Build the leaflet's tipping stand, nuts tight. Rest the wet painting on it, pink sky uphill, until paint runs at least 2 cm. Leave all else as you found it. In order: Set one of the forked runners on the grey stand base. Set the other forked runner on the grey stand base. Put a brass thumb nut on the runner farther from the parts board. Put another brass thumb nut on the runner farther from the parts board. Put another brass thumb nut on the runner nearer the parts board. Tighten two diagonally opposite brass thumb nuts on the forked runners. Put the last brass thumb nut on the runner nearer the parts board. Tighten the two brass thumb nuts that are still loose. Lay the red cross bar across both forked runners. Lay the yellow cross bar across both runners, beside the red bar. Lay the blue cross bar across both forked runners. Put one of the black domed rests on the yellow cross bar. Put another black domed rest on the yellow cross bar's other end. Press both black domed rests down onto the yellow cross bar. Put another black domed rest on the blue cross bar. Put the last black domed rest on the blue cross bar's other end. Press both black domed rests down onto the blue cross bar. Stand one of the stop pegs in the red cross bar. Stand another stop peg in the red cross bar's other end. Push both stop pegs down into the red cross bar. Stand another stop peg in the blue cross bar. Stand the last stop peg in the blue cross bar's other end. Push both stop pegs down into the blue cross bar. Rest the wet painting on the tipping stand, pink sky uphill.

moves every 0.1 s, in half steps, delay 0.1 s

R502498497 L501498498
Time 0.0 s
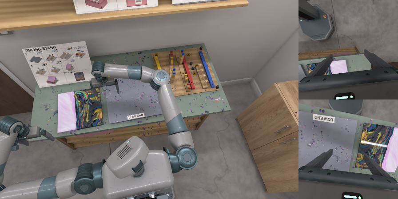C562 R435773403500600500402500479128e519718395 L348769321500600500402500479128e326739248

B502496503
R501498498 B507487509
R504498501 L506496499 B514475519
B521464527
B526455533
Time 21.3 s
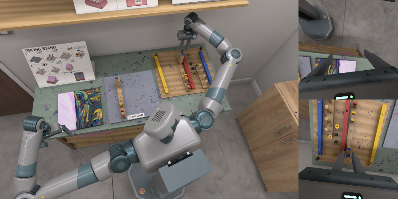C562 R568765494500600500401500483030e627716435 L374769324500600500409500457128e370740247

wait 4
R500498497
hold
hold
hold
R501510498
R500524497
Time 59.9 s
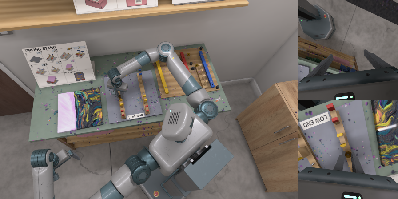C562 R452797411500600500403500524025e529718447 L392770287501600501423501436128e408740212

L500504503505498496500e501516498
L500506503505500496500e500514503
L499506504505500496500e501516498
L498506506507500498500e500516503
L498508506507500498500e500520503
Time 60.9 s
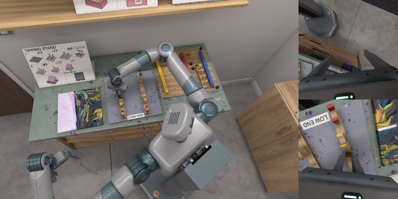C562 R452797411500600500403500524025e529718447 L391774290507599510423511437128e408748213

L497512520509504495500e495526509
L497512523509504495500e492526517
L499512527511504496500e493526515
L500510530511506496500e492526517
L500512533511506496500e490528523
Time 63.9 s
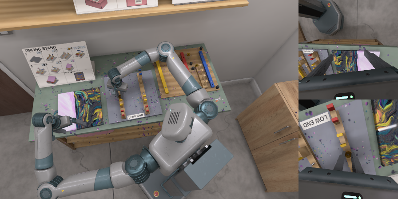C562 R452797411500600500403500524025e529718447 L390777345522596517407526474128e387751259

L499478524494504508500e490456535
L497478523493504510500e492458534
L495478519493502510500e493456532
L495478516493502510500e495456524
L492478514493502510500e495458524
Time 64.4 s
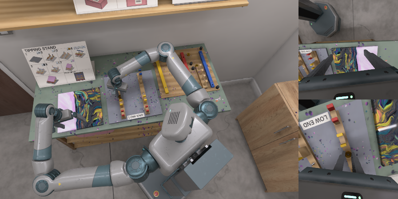C562 R452797411500600500403500524025e529718447 L389773350517598511405519477128e385742266

Re497504500 L491478511494502511500e499458522
L493478510494500511500e499460522
L492478507495500509500e499462517
L492478507494500508500e501460516
L491480505494500508500e501466516
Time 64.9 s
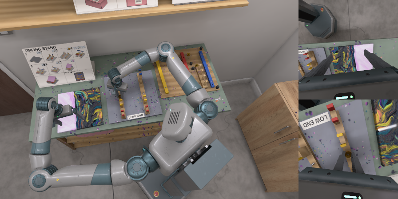C562 R452797411500600500403500524025e529719447 L387768353510599506403511477128e384733270

L492480504494498508500e501468511
L492482501497498508500e501472511
L493482500497498508500e502472507
L493484500497500508500e502476507
L494484501496500505500e502478507
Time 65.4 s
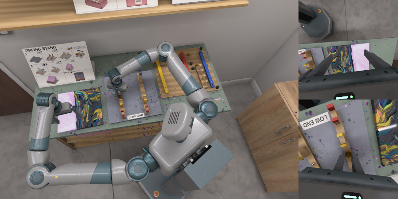C562 R452797411500600500403500524025e529719447 L385765354504600503403505476128e385725272

L496486499496498505500e501482511
L496488499e501486508
L498490499498500503500e501488508
L500492500498500503500e501492506
Le501494506
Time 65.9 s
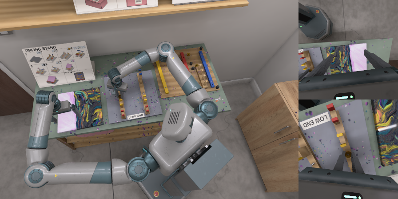C562 R452797411500600500403500524025e529719447 L383763354501600500403501475128e385721273

L503494500
hold
hold
L503498500
hold
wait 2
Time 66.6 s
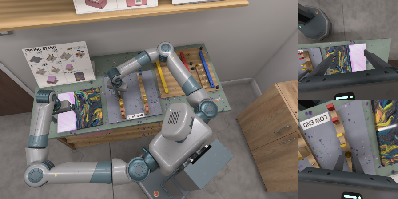C562 R452797411500600500403500524025e529719447 L383762354500600500403500475128e385720273

hold
L506496499
L507494498
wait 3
R503500500500500500513
hold
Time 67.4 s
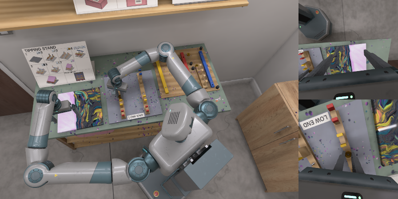C562 R452797411500600500403500524025e529719447 L383762354500600500403500475128e385720273

hold
hold
R503496500
R503486500
R503470500
R504446501
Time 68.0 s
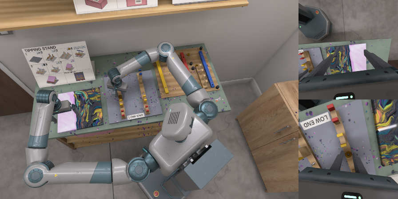C562 R452796411500600500403500524038e529719447 L383762354500600500403500475128e385720273

R509422505e509454495
R520400513
R532386524
R552388540
R568400552500498500500
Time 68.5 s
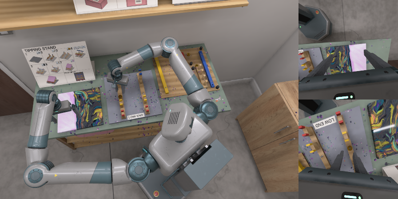C562 R455778414499600500403499524038e533709447 L383762353500600500403500475128e385720273

R586420566
R595440573500496500500
R603458579e606490533
R606474582e610498531
R608484583500498497500e611506530
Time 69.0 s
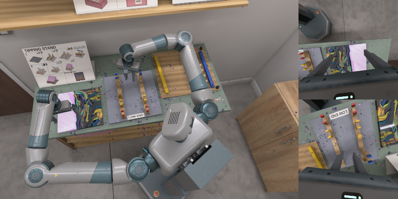C562 R474763428499600500402499522038e553702453 L383762354500600500403500475128e385720273

R609490584500496497500e609514526
R609496584e611520523
R609502584e611524517
R609506584500498500500e609528513
R609508584500496500500e608530507
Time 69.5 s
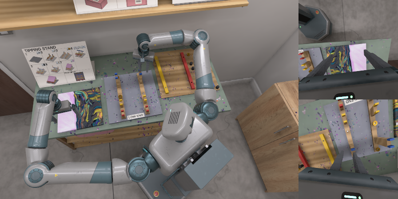C562 R497762446500600500402500520038e578704459 L383762354500600500403500475128e385720273

R609512584
R608516583501498498500
R606518582501498498500
R606520582501496498500
R606524582e585530487
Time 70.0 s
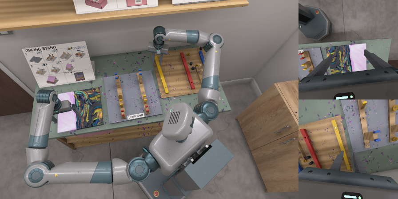C562 R520766464500600500402500518038e602712459 L383762354500600500403500475128e385720273

R606528582
R606530582501498498500
R605532581
R605536581501496498500
R603538579
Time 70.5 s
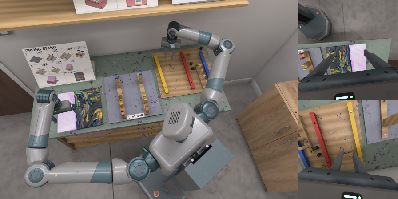C562 R542772482500600499401500516038e620719456 L383762354500600500403500475128e385720273

R603538579e553522480
R601540578502498501500
R601542578
R601546578503496500500
R599550578
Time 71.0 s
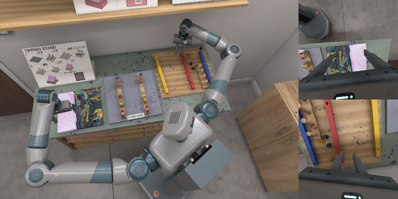C562 R564781499499600499401499514038e633725451 L383762354500600500403500475128e385720273

R598550576501496498500
R590550570
R581548562
R560540546
R540530530
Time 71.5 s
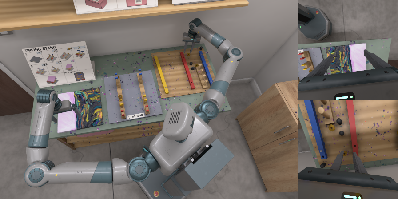C562 R584792515500600499401500512038e637730449 L383762354500600500403500475128e385720273

R520516513
hold
hold
hold
hold
